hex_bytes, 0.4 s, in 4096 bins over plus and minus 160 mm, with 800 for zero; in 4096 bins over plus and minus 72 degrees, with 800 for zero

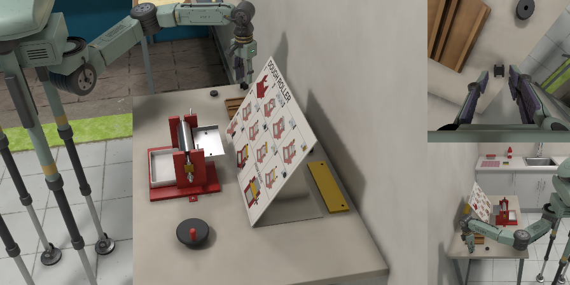R 70 838 1451, 0 100 0, -66 0 75, 41. Base. Camera 889, -3 62 78, 100 5 0

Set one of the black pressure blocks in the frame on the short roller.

7FC7FE8BD7FF7FA80BA86800800800
